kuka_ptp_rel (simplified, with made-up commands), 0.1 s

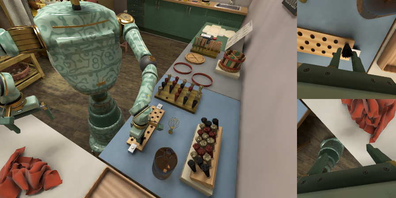R joints 118 83 -120 135 -123 100 -159, 313 -341 206, 1 0 -100, 0 -100 0, 110. L joints 74 0 -74 47 97 -105 105, 564 26 101, 2 0 -100, 44 -90 0, 30. Torso joints 414. Base. Camera 827 -158 710, -54 44 -72, 57 82 6

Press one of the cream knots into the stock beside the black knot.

R: PTP_REL {A1 -0.01, A2 -0.10, A3 0.01, A4 0.00, A5 0.03, A6 -0.01, A7 0.09}
L: PTP_REL {A1 0.11, A2 3.33, A3 0.07, A4 6.07, A5 2.12, A6 -2.57, A7 3.62}
L: GRIP(42.2)
